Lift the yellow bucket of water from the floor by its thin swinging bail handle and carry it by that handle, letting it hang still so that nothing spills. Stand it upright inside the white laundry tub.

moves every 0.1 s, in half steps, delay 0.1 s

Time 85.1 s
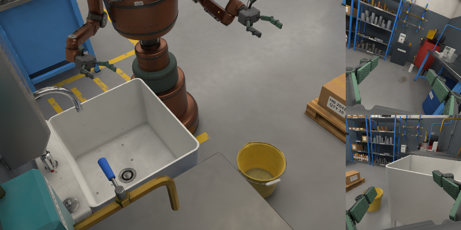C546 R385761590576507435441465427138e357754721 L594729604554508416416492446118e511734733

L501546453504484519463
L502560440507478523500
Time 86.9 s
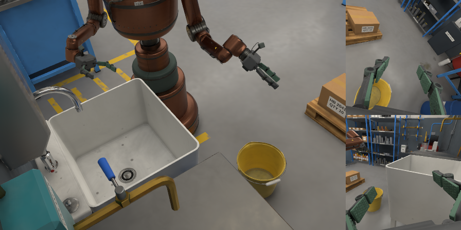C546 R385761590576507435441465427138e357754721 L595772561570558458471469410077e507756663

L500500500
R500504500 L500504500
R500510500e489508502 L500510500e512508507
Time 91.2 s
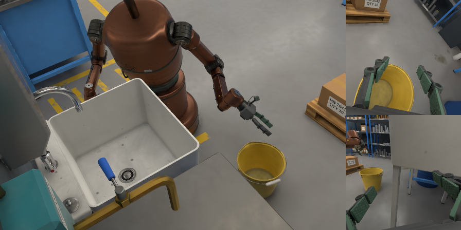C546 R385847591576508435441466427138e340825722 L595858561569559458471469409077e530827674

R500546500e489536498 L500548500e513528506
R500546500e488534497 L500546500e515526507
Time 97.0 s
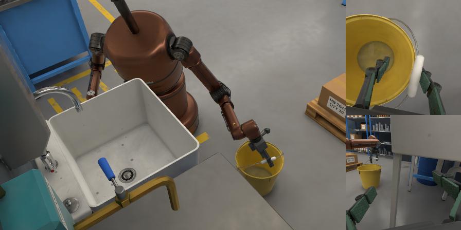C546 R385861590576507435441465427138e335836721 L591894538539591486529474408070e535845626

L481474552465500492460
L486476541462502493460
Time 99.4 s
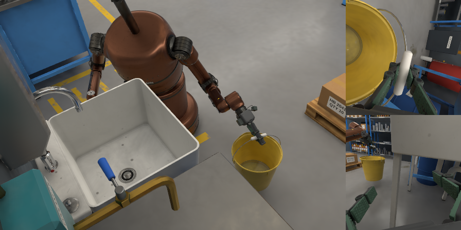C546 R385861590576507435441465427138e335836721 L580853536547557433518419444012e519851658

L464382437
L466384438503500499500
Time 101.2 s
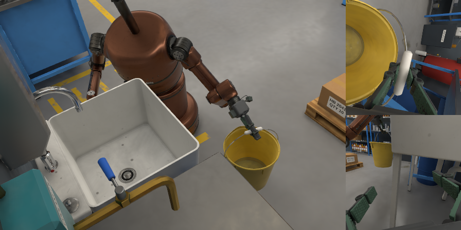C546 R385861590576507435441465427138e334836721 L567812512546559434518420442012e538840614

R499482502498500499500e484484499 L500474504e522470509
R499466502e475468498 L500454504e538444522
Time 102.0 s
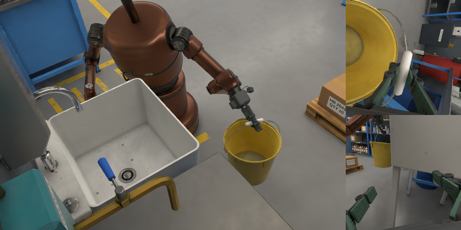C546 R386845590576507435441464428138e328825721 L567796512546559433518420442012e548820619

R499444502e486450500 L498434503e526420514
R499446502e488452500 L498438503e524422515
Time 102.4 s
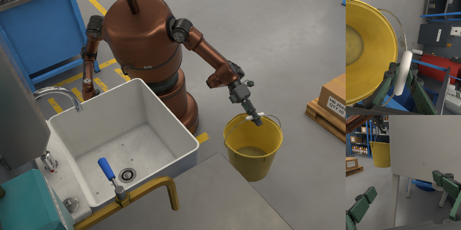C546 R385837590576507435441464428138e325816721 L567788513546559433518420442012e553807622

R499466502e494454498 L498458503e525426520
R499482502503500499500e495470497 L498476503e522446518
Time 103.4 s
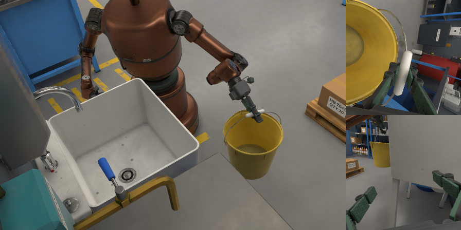C546 R385831590576508435441465427138e324807721 L567782512546559434518421442012e557793626

L493470500502504501500
L488460500502506501500
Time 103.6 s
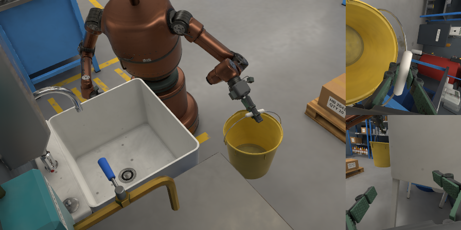C546 R385831590576507435441465427138e324807721 L567781512546559434517421442012e557793626

L484448499500508500500
L479436496500508500500
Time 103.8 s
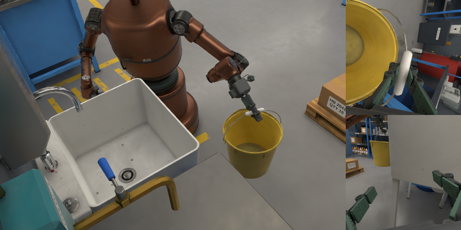C546 R385831590576507435441465427138e324807721 L566778512544559433516421441012e558792625

L475424494498512499500
L471410493497514501500
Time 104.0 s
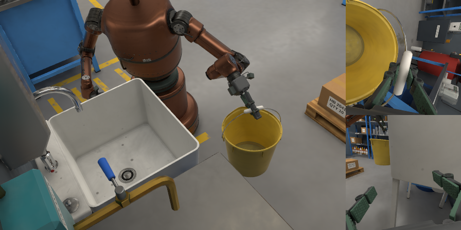C546 R385831590576507435441465427138e324807721 L564774511543559431515421441012e559790623

L467396493497516501500
L463384491497518501500
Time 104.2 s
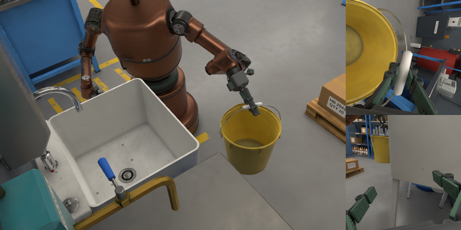C546 R385831590576507435441465427138e324807721 L562766510539558429512420441012e560787620

L460374489498520499500
L458368488497520498500
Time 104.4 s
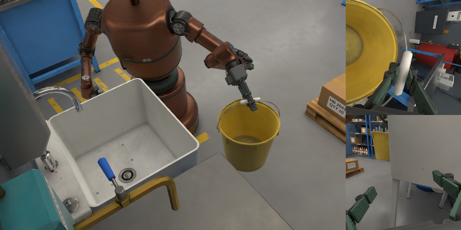C546 R385831590576507435441465427138e324807721 L559757509535558426509420441012e561782616

L457364489497520498500e511428441
L455364488496522500500
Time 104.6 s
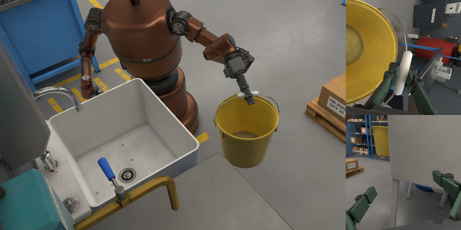C546 R385830590576507435441465427138e324807721 L555746508531557424505419442012e563776611

L455364488497522501500
L457362489497522501500e521396466
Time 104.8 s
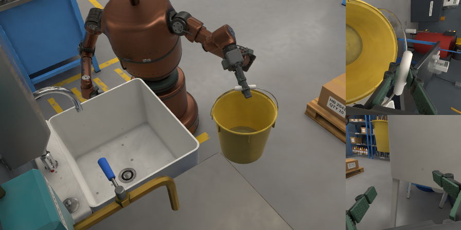C546 R385831590576507435441465427138e324807721 L551735506525556421501418442012e563770606

L457362489496522500500e524390480
L456364491496522500500e520390484
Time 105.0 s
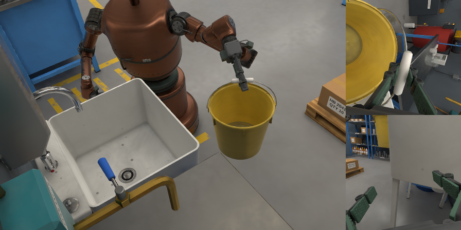C546 R385831590576507435441465427138e324807721 L548723505520556419497418443012e564761602

L457364489496522500500
L457364489497522501500
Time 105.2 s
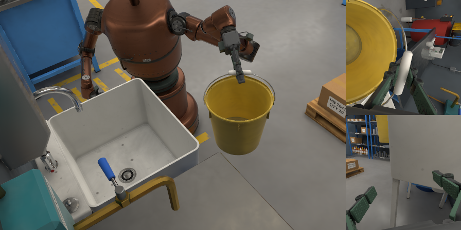C546 R385830590576507435441465427138e324807721 L544712504514555417493417444012e566751600

L456364491496522500500
L456362491496522500500
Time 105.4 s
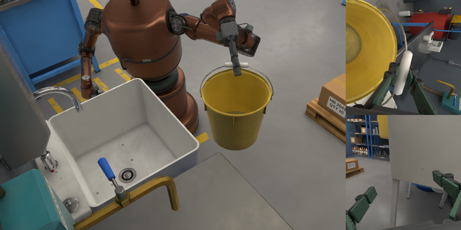C546 R385831590576507435441465427138e324807721 L540701502508554416490417445012e566741598

L453366492494522501500e490386494
L452368491494522501500e486384503
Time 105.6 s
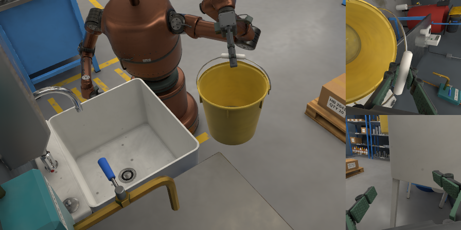C546 R385830590576507435441465427138e324807721 L536690501503554416486417447012e566730597

L452382491494520501500e487400509
L453398489496516502500e478420493
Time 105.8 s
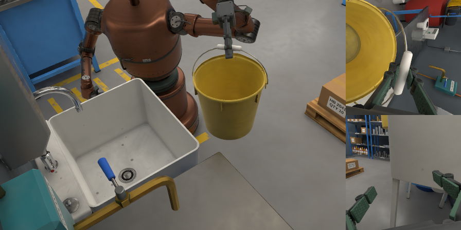C546 R385831590576507435441465427138e324807721 L532679500497553415483416449012e565720597

L450412490497514501500e462450462
L436420485497514501500
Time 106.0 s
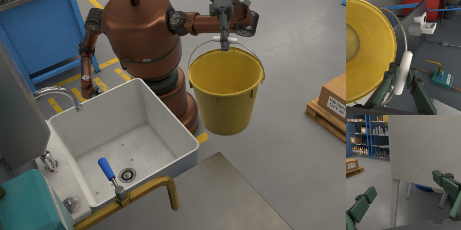C546 R385830590576507435441465427138e324807721 L528670499492552415481415450012e563712597

L421424483497514501500
L408428484498512499500
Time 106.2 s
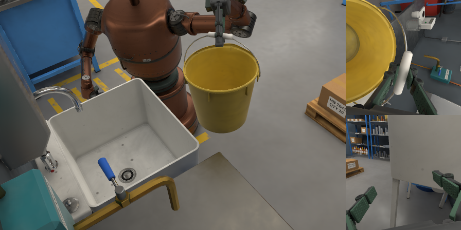C546 R385831590576507435441465427138e324807721 L524666498489552415480415451012e559708592

L401438485498510499500
L391454481500508500500
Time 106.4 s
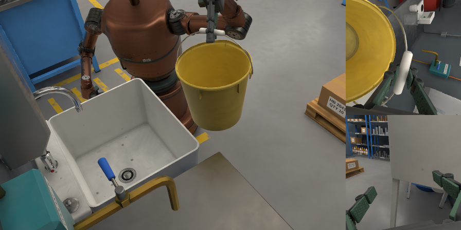C546 R385830590576507435441465427138e324807721 L515659495485552416477415452012e552705585

L385466479500508500500
L377478477
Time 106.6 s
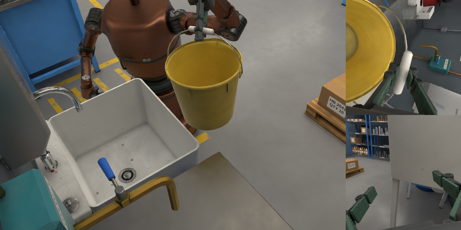C546 R385831590576507435441465427138e324807721 L508656494484552416476415453012e545702579

L373486476501504498500
L370490477501504498500
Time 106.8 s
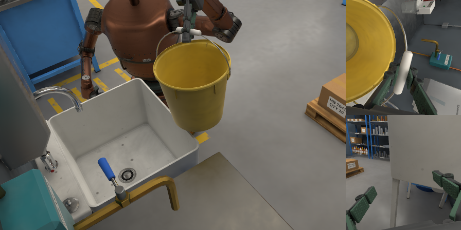C546 R385831590576507435441465427138e324807721 L494655491482552416475415453012e539700574

L371492475
L370492477501504498500
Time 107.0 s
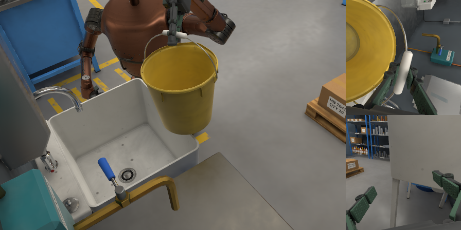C546 R385831590576507435441466427138e324807721 L483655488482553417475416452012e531699570

L373496476
L379502478502504497500
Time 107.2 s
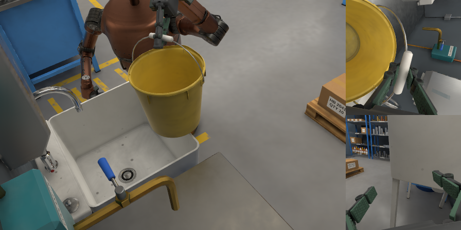C546 R385831590576507435441465427138e324807721 L471655486481553417474416452012e524697566

L390512480
L404524484
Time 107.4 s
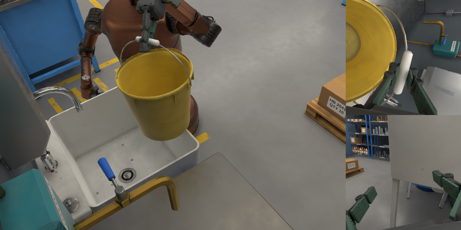C546 R385831590576507435441466427138e324807721 L460656483481554418473417452012e516696563

L414536486501502498500
L426550489504502498500
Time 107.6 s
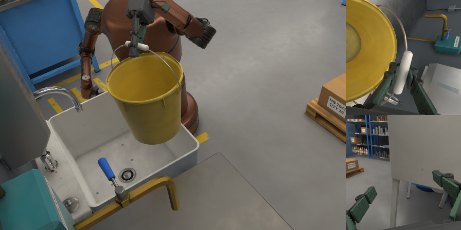C546 R385831590576507435441465427138e324807721 L452659482481554418473417452012e510696561

L440564490
L452578493504502498500
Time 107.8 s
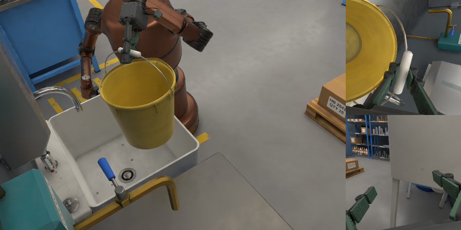C546 R385831590576507435441466427138e324807721 L445664480480555419473417451012e507698560

L463588495502502497500
L473602497
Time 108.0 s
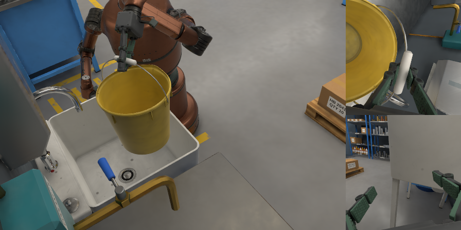C546 R385831590576507435441466427138e324807721 L441672479480555419473417451012e506702558

L481612497505502496500
L487618499e533570497
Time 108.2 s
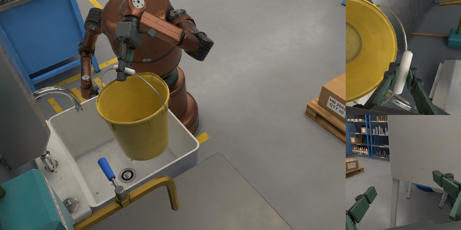C546 R385831590576507435441466427138e324807721 L438682479480555419472418451012e507708557

L490622496e532568499
L488622497505500496500e528568501
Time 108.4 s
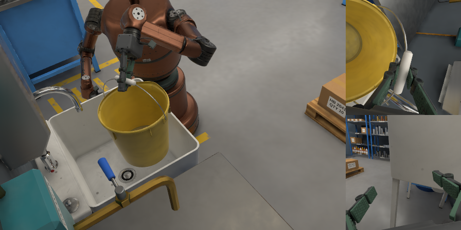C546 R385831590576507435441466427138e324807721 L437693478480556420471418450012e510715556

L486622496e521568501
L484620495e515566502
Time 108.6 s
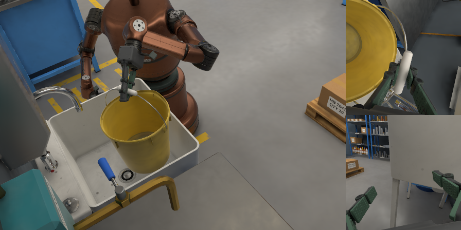C546 R385831590576507435441466427138e323807721 L436705477480557420471419449012e513722556

L484616495504500498500e508572503
L486610496504500498500e501572503
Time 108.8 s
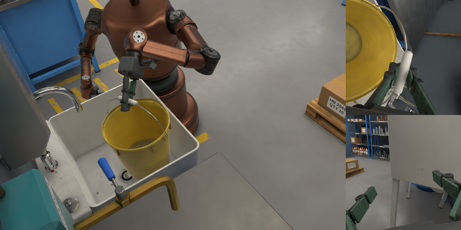C546 R385830590576507435441465427138e323807721 L434716476481557420470419449012e514728556

L486600496505500496500
L487588499
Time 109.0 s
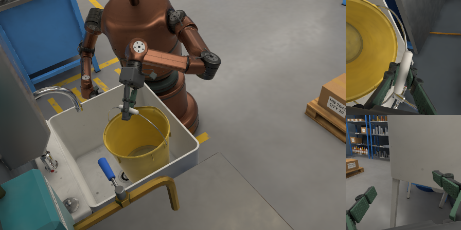C546 R385831590576507435441466427138e323807721 L433727475481558421470420448012e515735557

L489574498
L493562500
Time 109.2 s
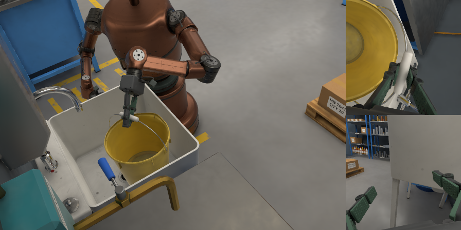C546 R385831590576507435441466427138e324807721 L432734475481559421470420448012e515741557

L494550501
L494536501
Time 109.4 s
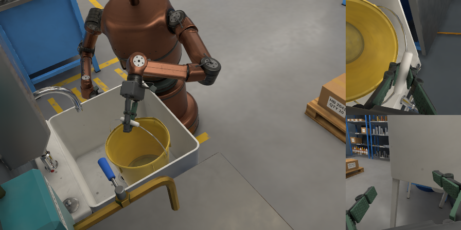C546 R385831590576507435441466427138e324807721 L431742474481559421470420448012e515744558

L496524502502500497500
L498512503
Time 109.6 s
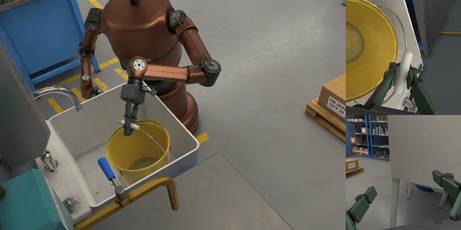C546 R385831590576507435441466427138e324807721 L431746474481559421469420448012e516747558

L500502504
L500502504
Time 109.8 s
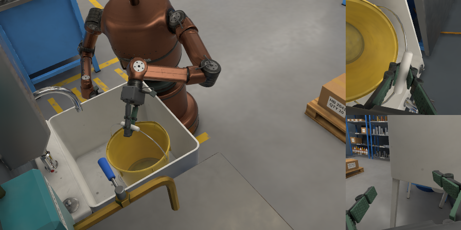C546 R385830590576507435441465427138e324807721 L431747474482559421469421447012e515748558

hold
hold
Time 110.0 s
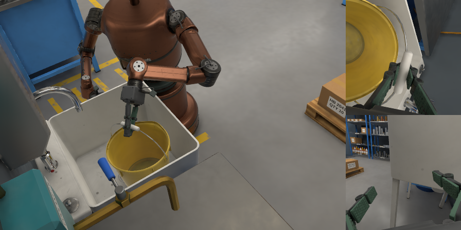C546 R385830590576507435441465427138e324807721 L431747474482559422469421447012e515748558

L501508503501500498540
L500506504
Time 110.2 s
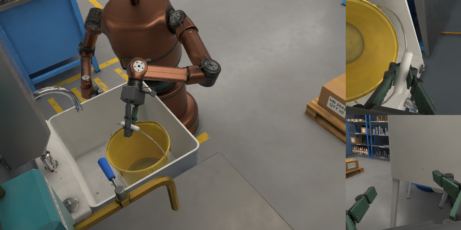C546 R385831590576507435441465427138e324807721 L431747474482559422469421447012e515748558

L500502507
L501494513
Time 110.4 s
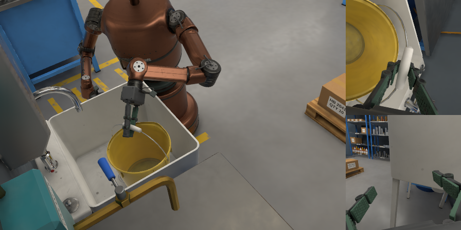C546 R385830590576507435441465427138e324807721 L431747474482559422469421447027e515748558

L506478525
L510462540500500500500
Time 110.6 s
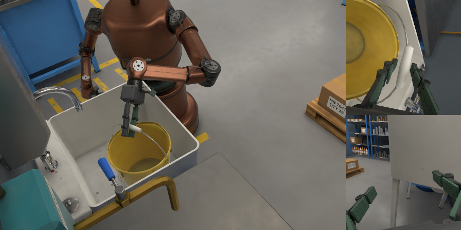C546 R385831590576507435441465427138e324807721 L431747475482560422469421447045e515748558

L515438559
L517424575
